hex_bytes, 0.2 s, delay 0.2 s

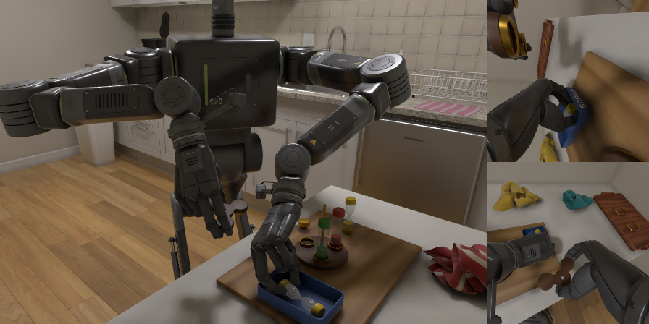R -36 320 578, 29 93 22, 6 21 -98, 60, tips 15 9 125, 24 85 125, 7 84 126, -10 43 56, -22 42 51. L 76 429 528, 35 84 -42, 77 0 64, 24, tips 14 -26 125, 23 -66 125, 6 -65 124, -10 -43 56, -22 -42 51. Base. Camera 463, 0 35 94, 100 0 0

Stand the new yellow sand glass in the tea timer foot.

8008008008008008008698008008008008008008008008008008008008008008007E18047DB800800800B5A800800800800800800800800800800800800800800800800800800
